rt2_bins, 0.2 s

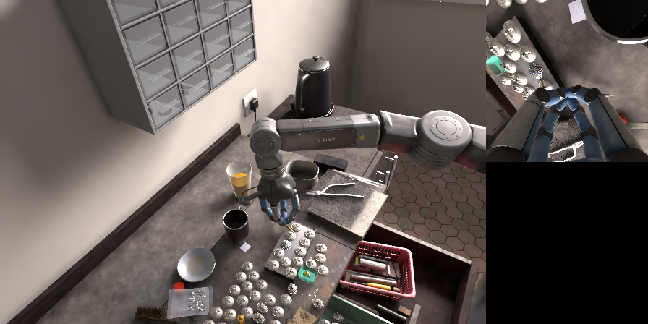R 283 -589 818, 9 21 -97, -92 -36 -16, 2, tips 0 -8 147, 9 1 147, -1 10 147, -11 0 146. Camera 744 -301 1515, -57 -49 -66, -58 81 -10

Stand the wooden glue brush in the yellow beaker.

0 128 125 140 120 132 128 255 128 128 128 128 128 128 128 128 128 128 128 128
